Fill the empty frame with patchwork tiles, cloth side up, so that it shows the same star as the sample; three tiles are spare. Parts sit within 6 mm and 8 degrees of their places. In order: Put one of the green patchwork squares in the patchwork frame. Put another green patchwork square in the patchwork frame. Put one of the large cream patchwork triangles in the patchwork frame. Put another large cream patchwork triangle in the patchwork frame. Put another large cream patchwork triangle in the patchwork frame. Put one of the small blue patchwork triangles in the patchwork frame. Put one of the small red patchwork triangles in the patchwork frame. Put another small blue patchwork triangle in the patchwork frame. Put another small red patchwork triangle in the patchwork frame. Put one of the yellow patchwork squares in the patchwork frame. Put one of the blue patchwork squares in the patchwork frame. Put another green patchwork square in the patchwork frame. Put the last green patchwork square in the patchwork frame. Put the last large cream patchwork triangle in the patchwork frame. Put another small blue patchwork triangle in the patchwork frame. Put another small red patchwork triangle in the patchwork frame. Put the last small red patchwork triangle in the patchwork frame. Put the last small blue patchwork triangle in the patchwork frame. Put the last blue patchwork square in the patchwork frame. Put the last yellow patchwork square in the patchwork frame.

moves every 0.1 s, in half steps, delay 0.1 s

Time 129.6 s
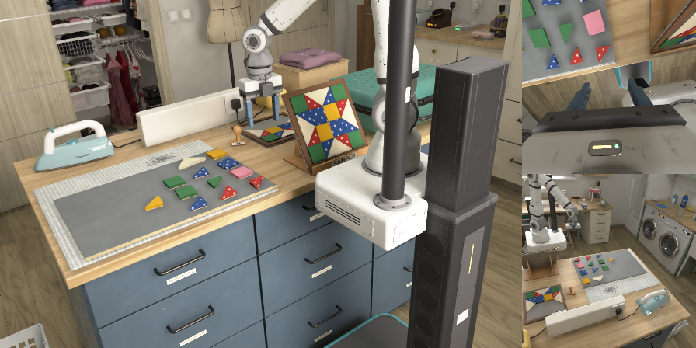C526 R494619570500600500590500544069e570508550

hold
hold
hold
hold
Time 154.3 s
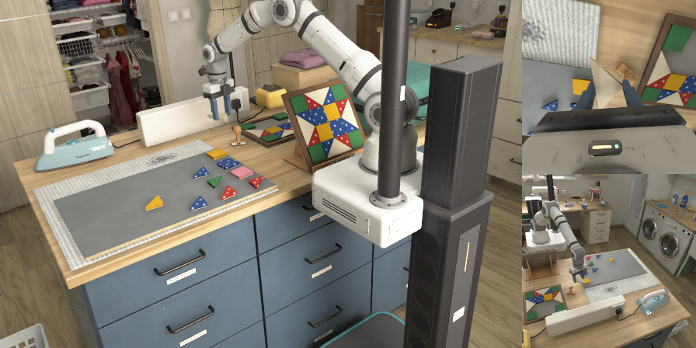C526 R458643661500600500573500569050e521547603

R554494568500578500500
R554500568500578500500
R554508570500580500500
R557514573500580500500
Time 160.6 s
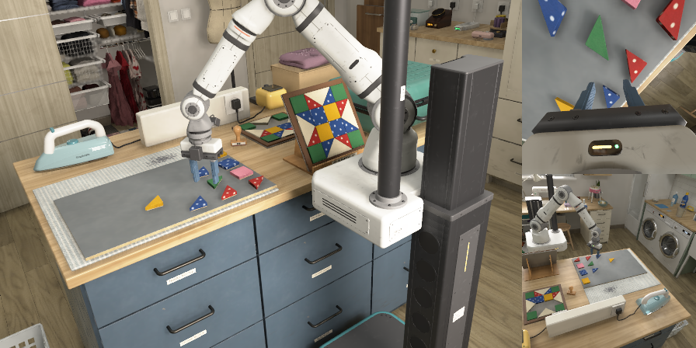C526 R449658558500600501594500467052e514533553

R486506457497494501500
R494502481
hold
R500500500500500500500
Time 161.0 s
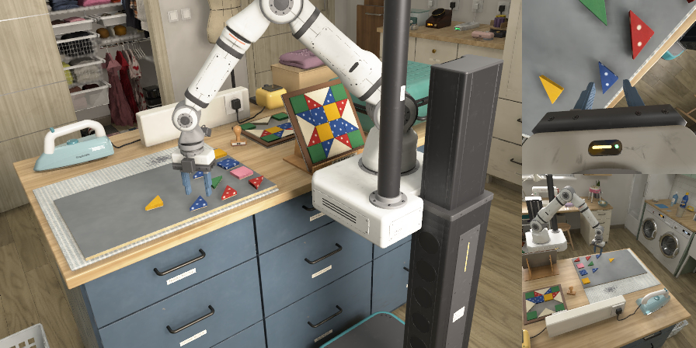C526 R446660547500600500596500471052e511535548

hold
R499502502
R502514501
R504528501
R502536501
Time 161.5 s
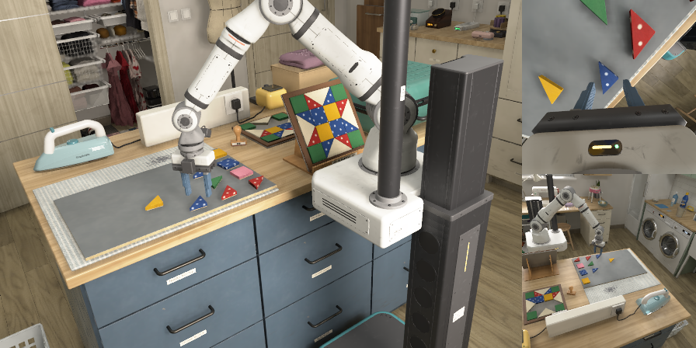C526 R446662547500600500596500471052e511536548

R500536500500500500481
R500522500
R500510500
hold
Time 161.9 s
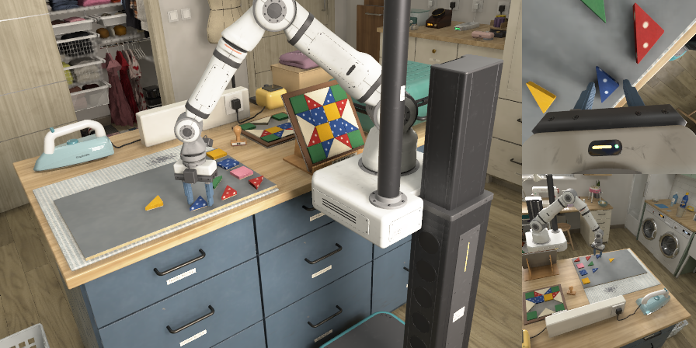C526 R446669547500600500596500471050e507539548

R500500500
hold
hold
R500500500500500500496
hold
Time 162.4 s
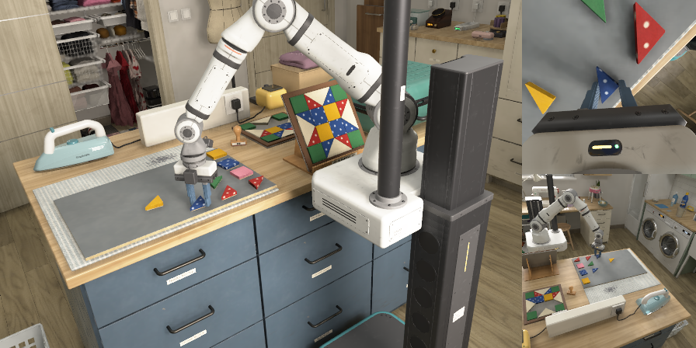C526 R446669547500600500596500471035e507539548

hold
R500484500
R502470505
R513460524
R523458548
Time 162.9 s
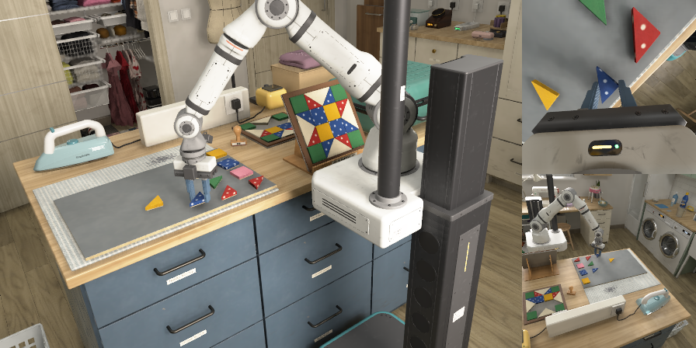C526 R446665548500600500596500471035e509537548

R534466578
R544478603500502500500
R551486613
R552488616
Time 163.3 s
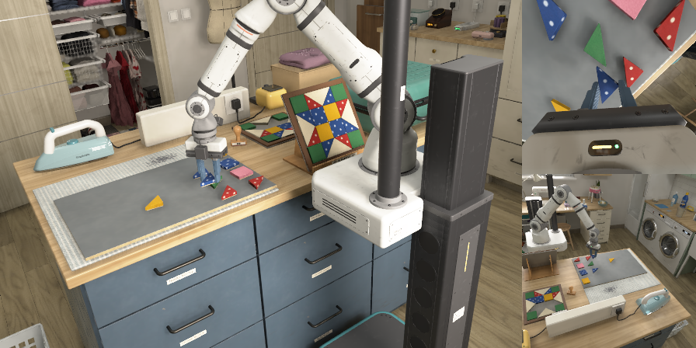C526 R454658566499600499596500471035e516531556

R552490616
R552492618501502498500
R550492617
R550492617
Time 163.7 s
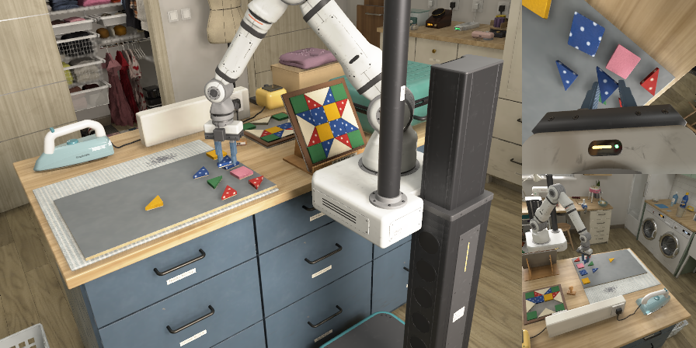C526 R465656592500600499595500470035e523528569

R551492615
R550490617
R548490617502502501500
R548492617
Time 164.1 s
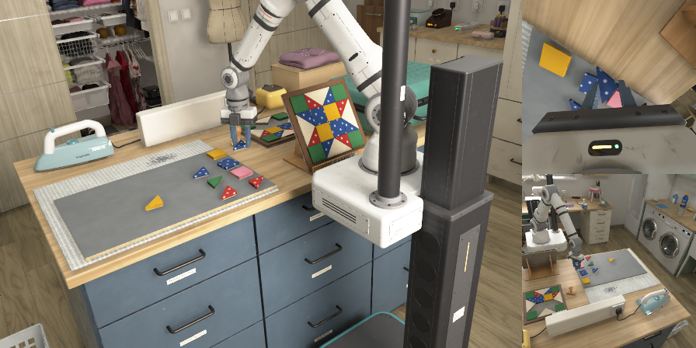C526 R476654617500600499595500469035e529527581

R547494618
R545496618
R543496619501498498500
R542498621501496498500
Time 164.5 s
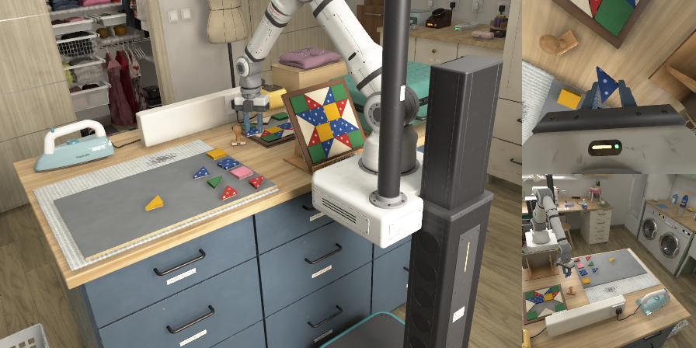C526 R486653643499600499595500469035e534530593

R538500621502496501500
R536502621502496501500
R533504622503494499500
R531508623503494499500
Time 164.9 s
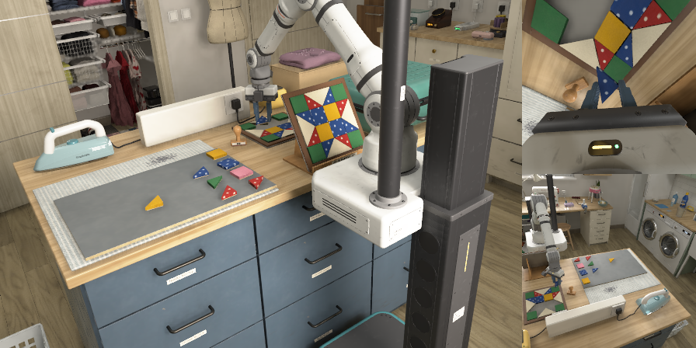C526 R495653670500600499596500472035e538537607

R531508623500494500500
R530508621500494500500
R528508614502494501500
R522508599502494501500
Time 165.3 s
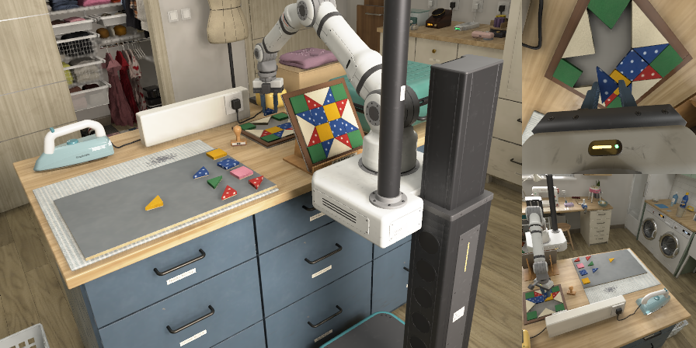C526 R501655697500600499597500477035e540551622

R515504571502496501500
R510502544
R504500518502498501500
hold
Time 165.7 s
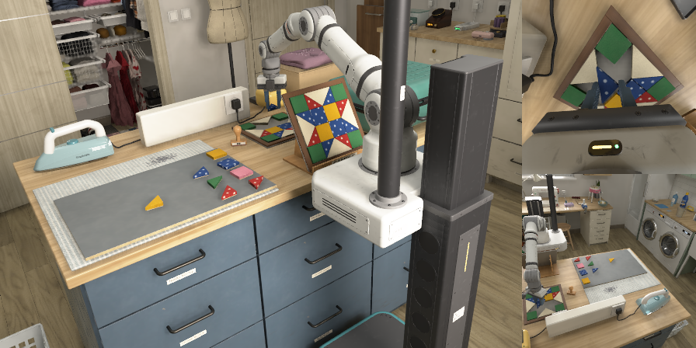C526 R504656710500600500598500479035e541564631

hold
hold
hold
R501510504
R501522509
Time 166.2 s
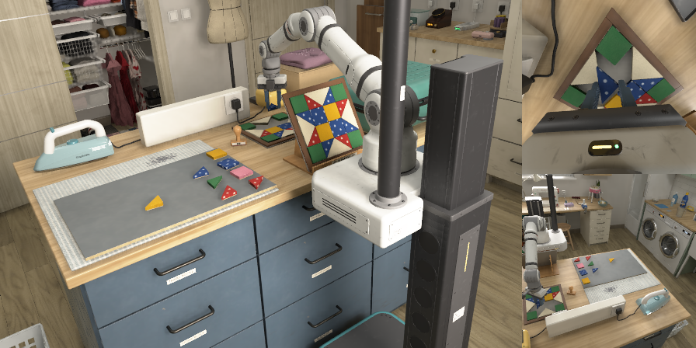C526 R504656711500600500598501480035e542564631

R500534513
R500536513500498500500
R500540511
R501536509
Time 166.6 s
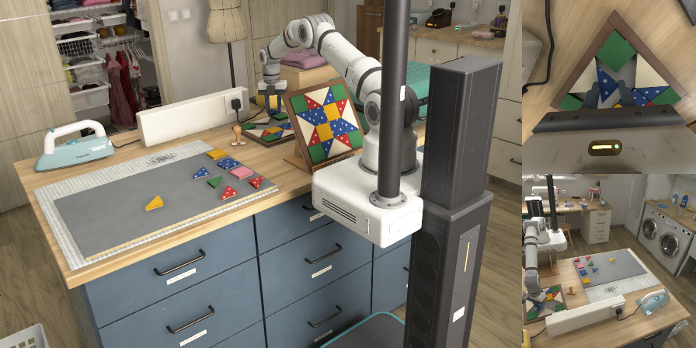C526 R504663713500600500598500481035e541570634

R501528504
R499520502
R498510506
R498504512500500500510
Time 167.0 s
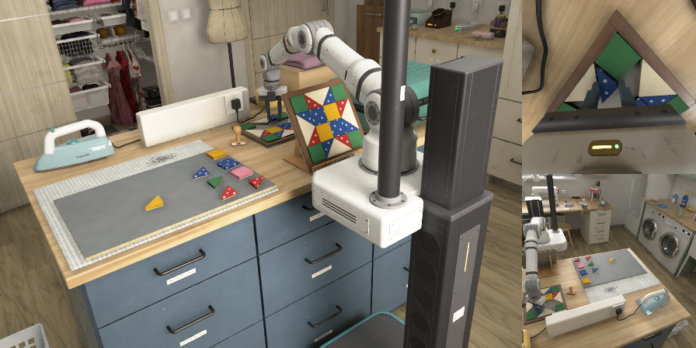C526 R504669714500600500598500481035e540575636

hold
R501500503
hold
hold
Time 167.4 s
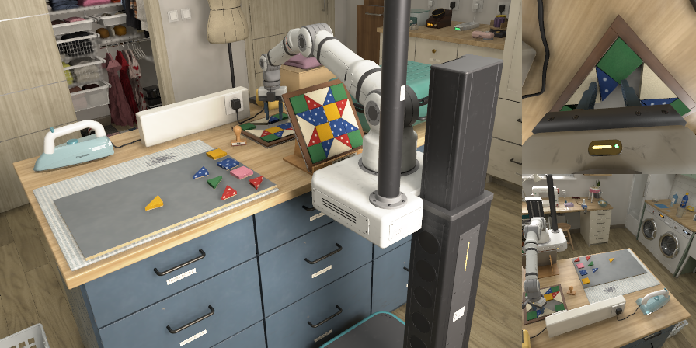C526 R504670716500600500598500481045e540577637

hold
R500484500
R499470497
R496460475500504500500
R493460449500510500507
